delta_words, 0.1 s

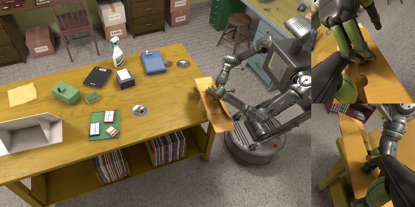R 449 1312 1244, -3 100 -3, -49 -4 -87, 67, tips 15 6 125, 23 87 126, 6 88 125, -10 40 67, -21 39 60. L 386 1362 1187, 3 100 2, 18 2 -98, 96, tips 11 29 113, 19 -119 115, 3 -125 113, -13 -121 113, -28 -115 94. Base. Camera 2125, -2 76 65, 100 3 0

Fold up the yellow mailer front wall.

R right 29 up 4 away 22 tipnear 4 ccw 3 tipleft 2 close 8t500508500i500497500m500494499r500500498l500500498 L right 5 down 12 near 2 tipnear 1 cw 1t504473512i501514505m501511504r500501500l500500500 B500500500
